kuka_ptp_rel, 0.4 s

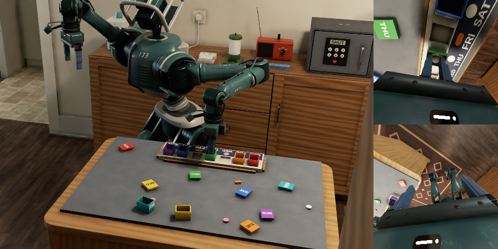R joints 132 4 -100 71 -48 98 -114, 415 31 296, 0 0 -100, 0 -100 0, 110. L joints 79 141 -83 125 97 -86 -61, 106 542 58, 0 1 -100, -71 -71 0, 17. Torso joints 301. Base. Camera 1060 1808 905, -50 -75 -43, -84 54 3

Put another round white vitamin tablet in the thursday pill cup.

L: PTP_REL {A1 0.09, A2 -0.17, A3 -1.63, A4 0.20, A5 -1.00, A6 1.27, A7 0.23}
L: GRIP(14.1)
